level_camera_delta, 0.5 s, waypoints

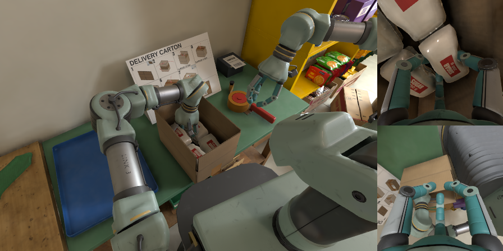R 215 476 490, -35 91 -24, -13 -30 -94, 20, tips 0 -18 146, 16 9 147, -15 9 147. L -38 666 495, -21 98 -4, -79 -19 -58, 49, tips 0 43 147, 23 -15 147, -22 -15 146. Base. Camera 733, -1 78 63, 100 2 0

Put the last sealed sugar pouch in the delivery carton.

R500500500500500500500t500500500i500500500m500500500 L500504500500500500557t500513500i532483498m466483499 B500500500
